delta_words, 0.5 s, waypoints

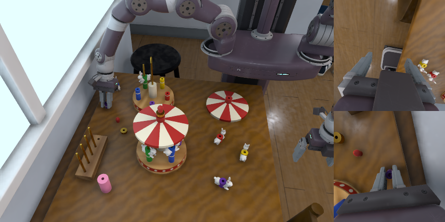R -271 808 796, -8 94 -34, -97 0 23, 19. L 468 702 447, 0 100 0, -99 0 16, 94. Base. Camera 829, 0 73 68, 100 0 0

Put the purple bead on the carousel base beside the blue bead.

R right 46 up 67 near 5 ccw 21 close 18 L right 0 B500500500
